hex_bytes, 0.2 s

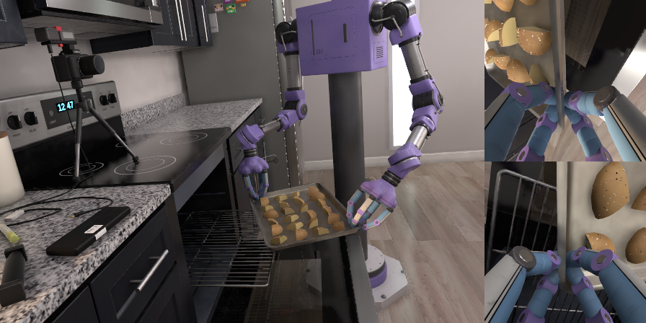R -3 598 1531, 6 98 -17, -61 -10 -79, 3, tips 0 -12 178, 10 0 178, 1 10 178, -11 -2 178. L 326 606 1174, -66 74 -10, 43 48 76, 0, tips 0 9 176, 16 -1 177, 4 -11 179, -10 0 178. Camera 712, -3 27 96, 99 12 0

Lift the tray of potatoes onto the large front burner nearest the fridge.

75A6286B87E57D8862FFF80080080080080080080080080080080080096D8D471B7C583D841FFF800800800800800800800800800800800800
